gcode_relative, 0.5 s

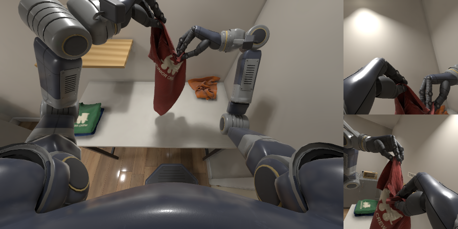R 497 -32 443, -17 77 -62, 44 62 65, 0, tips 14 37 125, 21 50 125, 4 51 126, -13 48 122, -27 49 109. L 491 33 545, 46 -61 -65, -73 16 -67, 0, tips 14 -41 125, 22 -51 126, 5 -51 126, -13 -47 121, -28 -49 109. Base. Head 0 60. Camera 101 0 694, 50 0 -87, 0 -100 0

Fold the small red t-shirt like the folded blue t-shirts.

T2 G91 G1 X-0.3 Y-0.1 Z0.3
